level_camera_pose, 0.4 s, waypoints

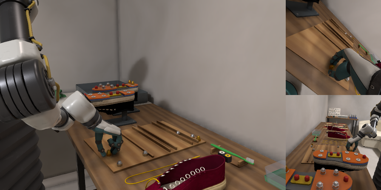R -125 395 774, 0 100 0, 80 0 60, 22, tips 15 28 124, 24 65 125, 6 65 125, -10 40 66, -21 39 59. Base. Camera 418, 0 24 97, 100 1 0
R469599444500600500580500560022t500500500i500500500m500500500r500500500l500500500 B500500500

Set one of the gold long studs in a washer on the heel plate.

R469599443500600500580500560012t500505500i500495500m500496500r500500499l500500499
